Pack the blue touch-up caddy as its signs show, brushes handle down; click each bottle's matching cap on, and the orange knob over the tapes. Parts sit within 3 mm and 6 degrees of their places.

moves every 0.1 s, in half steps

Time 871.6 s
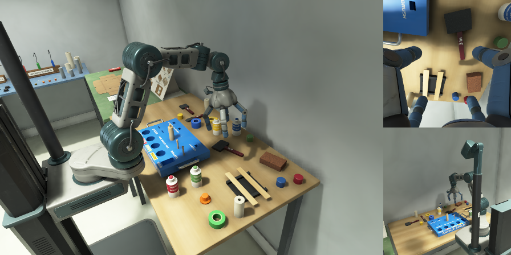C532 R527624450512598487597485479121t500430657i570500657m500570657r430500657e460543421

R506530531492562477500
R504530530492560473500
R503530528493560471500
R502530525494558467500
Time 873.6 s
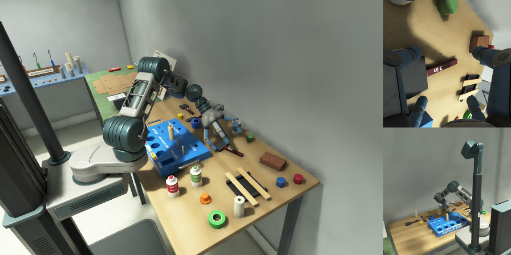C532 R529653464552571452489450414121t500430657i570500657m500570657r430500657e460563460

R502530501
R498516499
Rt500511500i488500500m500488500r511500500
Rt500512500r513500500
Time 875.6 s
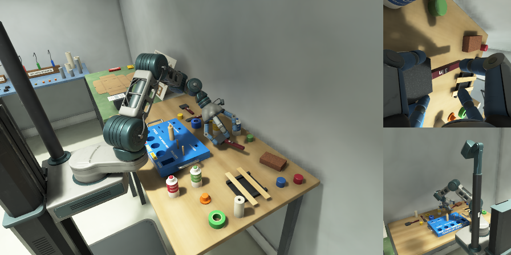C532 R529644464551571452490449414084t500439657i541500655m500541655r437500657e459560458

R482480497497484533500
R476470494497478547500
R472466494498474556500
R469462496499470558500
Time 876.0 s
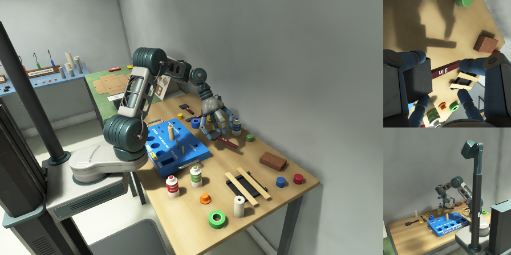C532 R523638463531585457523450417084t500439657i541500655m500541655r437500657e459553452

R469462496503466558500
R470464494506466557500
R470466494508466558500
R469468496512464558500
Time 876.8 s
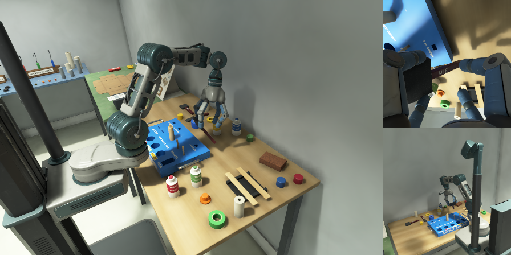C532 R509626462479594475581502441084t500439657i541500655m500541655r437500657e465549445

R473484493521472542500e516498503
R469486496524468545500e521506496
R471496492528466547500e531518504
R475506492529470543500
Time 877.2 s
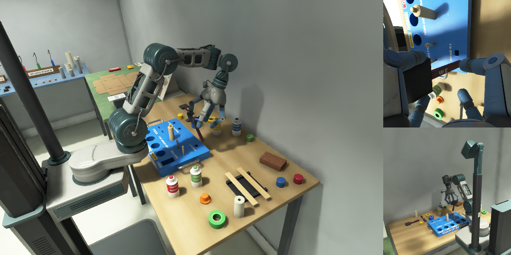C532 R503623460457589483586534462084t500439657i541500655m500541655r437500657e470550446

R479526498522480531500
R486536498512488518500
R494526499505494509500
R497510501
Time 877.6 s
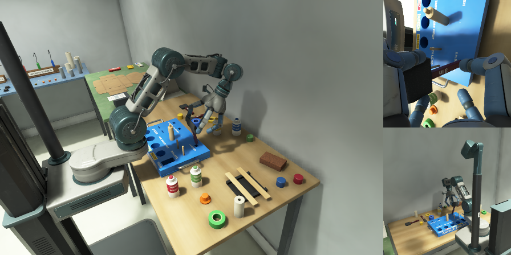C532 R500629460445582487582552476084t500439657i541500655m500541655r437500657e475555450

hold
hold
R503504508498498499500
R503508512497496501500
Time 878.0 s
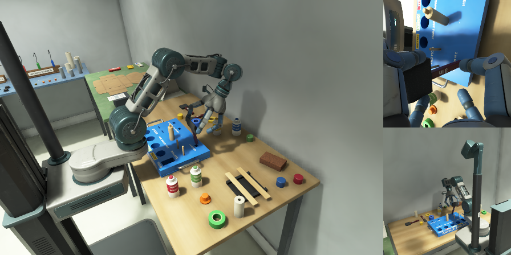C532 R500629461445582487582551476084t500439657i541500655m500541655r437500657e475555451

R501510507
R500510496
R497510488
R497510488
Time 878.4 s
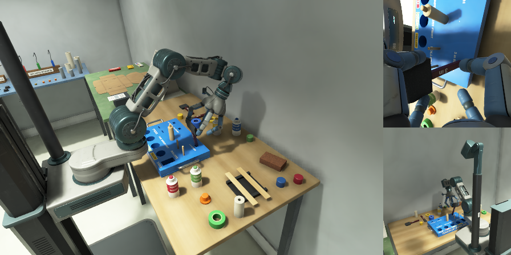C532 R500631461445582486582552477084t500439657i541500655m500541655r437500657e476557452

R499508493
R500506500
R499504502
hold
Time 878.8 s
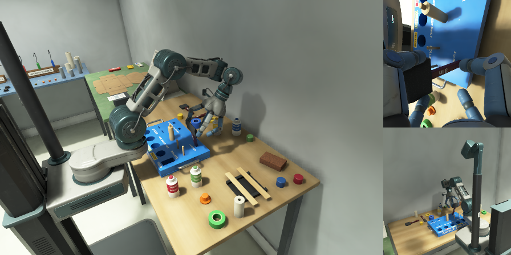C532 R500633460445582485582552477084t500439657i541500655m500541655r437500657e476557453

Rr522501498
Rr522501498
R502500501498500499500t500515499i498500500m500498500r524501498
R504502506492500503500i497500500m500497500r525501498
R505506513484500506500t500516499r525501498
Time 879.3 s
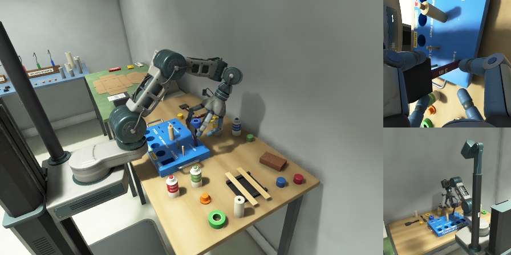C532 R500633461444581483582551475082t500439657i540500655m500540655r437500657e476558452

R508508517482500507500r525501498
R509508519482500507500r525501497
R509514524476502509500r526501497
R511524524471502512500r526501497
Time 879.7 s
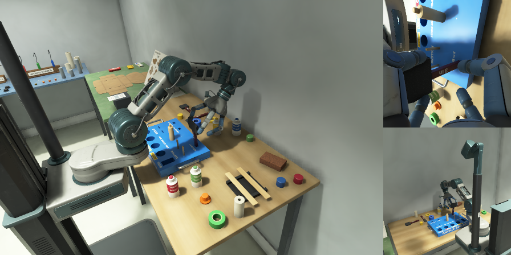C532 R501635464439574471579552467081t500439657i538500655m500538655r437500657e481565451

R510530517481500509500r526502497
R504528506r526502497
R498520499500502500500r526502497
R499514497t500512499r519501498
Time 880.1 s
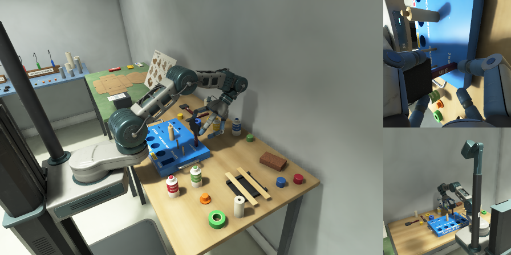C532 R502640466436569465577552462081t500439657i538500655m500538655r437500657e485573454

Rt500504500r507500500
Rt500499500i501500500m500501500r499500500
Rt500497500i503500500m500503500r497500500
Rt500496500i506500500m500506500r496500500
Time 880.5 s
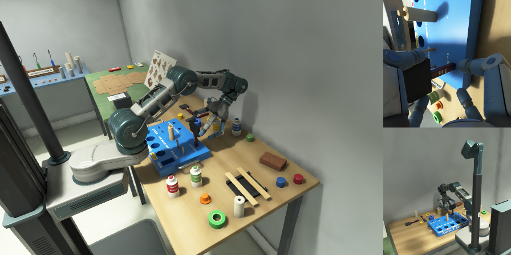C532 R502641466436569465577552462083t500437657i539500655m500539655r435500657e485573454

Rt500488500i526500502m500526502r488500500
Rt500488500i526500502m500526502r488500500
Rt500495500r495500500
Rt500504500i510500500m500510500r504500500
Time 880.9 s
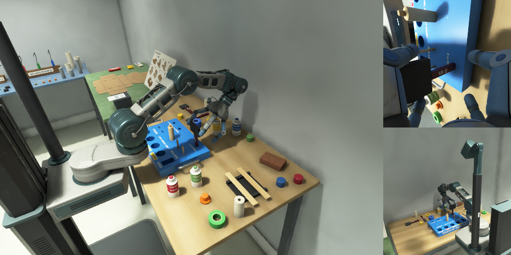C532 R502641466436569465577552462118t500425657i562500657m500562657r424500658e485573454

Rt500506500r508500500
Rr506500500
Rt500502500
hold
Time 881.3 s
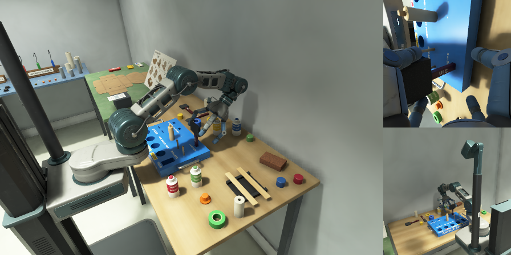C532 R502641466436569465577552462118t500431657i568500657m500568657r431500657e485573454

hold
R500496500
R500472500
R499442502501500498500
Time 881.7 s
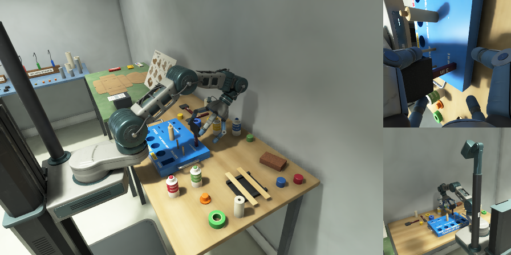C532 R502640466436569465577552462118t500431657i568500657m500568657r431500657e485572454

R494418508502500494500
R486412518507500490500t500506500i493500500m500493500r506500500e459432509
R469438537511500481500t500512500i487500500m500487500r512500500e437418521
R455470559514500473500t500512500i487500500m500487500r512500500
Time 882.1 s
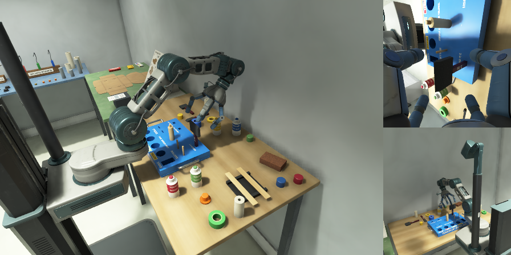C532 R501624469441574468580548464111t500435657i565500657m500565657r434500657e476559455

R456494566515500470500t500512500i488500500m500488500r512500500
R463506567517500470500t500512500i488500500m500488500r512500500
R464516574515500470500t500512500i488500500m500488500r512500500
R465522583513500471500t500512500i488500500m500488500r512500500e419520618
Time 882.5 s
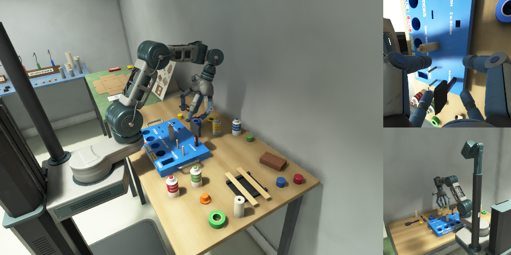C532 R493623483458588479588535468080t500451657i549500657m500549657r449500658e458551468

R465524587512498472500t500512500i488500500m500488500r512500500e428548613
R471528592512498472500t500512500i488500500m500488500r512500500e429562596
R473530597511500474500t500505500i495500500m500495500r511500500e428566576
R477530603510500476500t500504500i495500500m500495500r506500500e435564561
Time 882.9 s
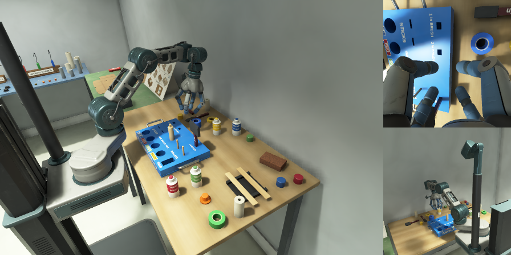C532 R486629505479597489594517471049t500466658i535500657m500535657r465500658e443562488

R488528604511500481500t500501500i499500500m500498500r501500500e452564551
R494526606510500482500t500506498i492500497m500492497r507500497
R498526606509500484500t500502499i497500499m500497499r504500499
R502528607508500486500t500506498i490500497m500490497r511500497
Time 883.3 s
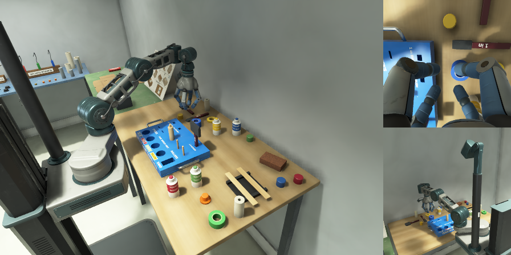C532 R484635527491600495596507472040t500470656i530500656m500529656r471500656e436574499

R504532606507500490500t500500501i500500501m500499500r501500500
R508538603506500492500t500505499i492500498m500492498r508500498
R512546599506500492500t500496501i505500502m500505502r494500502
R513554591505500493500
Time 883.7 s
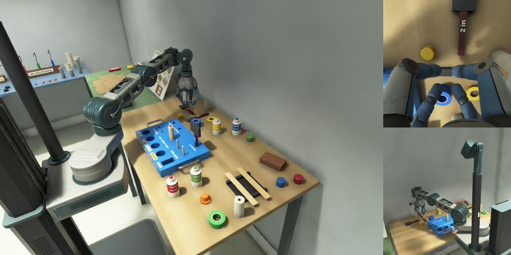C532 R485643549498600498596501472033t500473656i525500655m500525655r476500655e438585507

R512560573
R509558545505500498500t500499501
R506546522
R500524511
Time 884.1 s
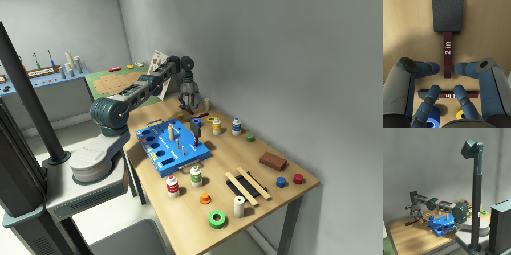C532 R487654559500600499596500472043t500469657i531500657m500530657r469500657e442598509

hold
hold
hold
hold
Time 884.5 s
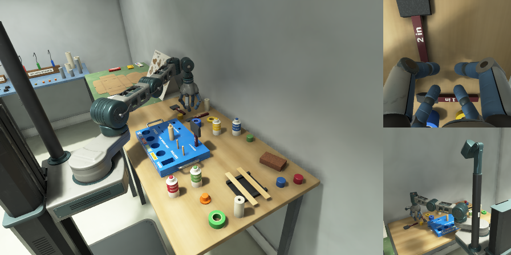C532 R487655560500600500596500472043t500469658i531500657m500530657r469500657e442599509

hold
R480500507
R459500515500496500500
R435500524500494500500
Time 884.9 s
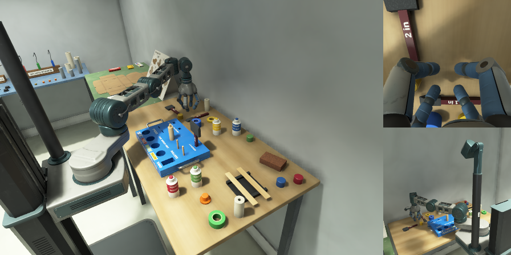C532 R484655561500600501596500472043t500469658i531500657m500531657r469500657e439600510

R426500525500494500500
R426500525498492499500
R433500524498492499500
R446500518
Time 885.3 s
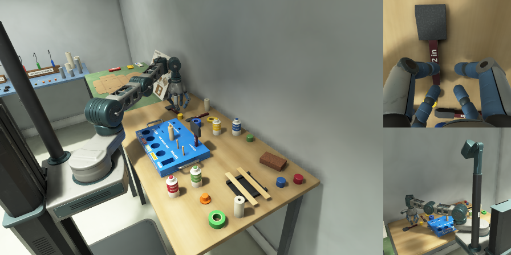C532 R467655567500600500598500478043t500469658i531500657m500531657r469500657e429599515

R460498511499498502500
R478498506499498502500
hold
hold
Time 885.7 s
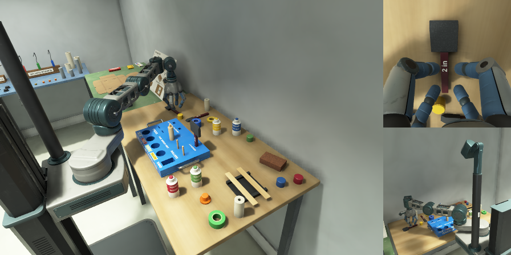C532 R462655568500600500598500479043t500469658i531500657m500531657r469500657e425599516

hold
R496518500
R490536502
R492540503501498498500
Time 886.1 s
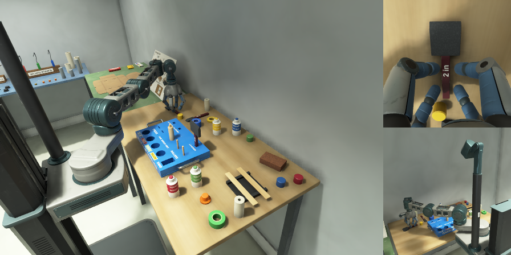C532 R461659568499600500598501479043t500469658i531500657m500531657r469500657e425603516

R497530503
R500516500
hold
Rt500512500i489500500m500489500r511500500
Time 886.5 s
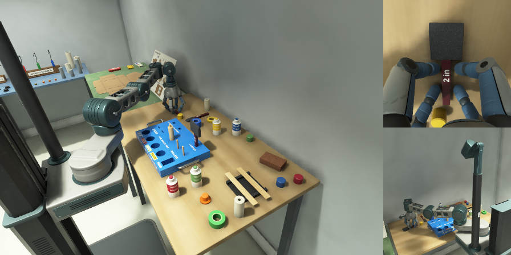C532 R460662569500600500598500480042t500469657i531500657m500531657r469500657e424607516

hold
Rt500513500i488500500m500489500r512500500
Rt500502498i497500498m500497498r503500498
Rt500506495i489500494m500490494r510500494
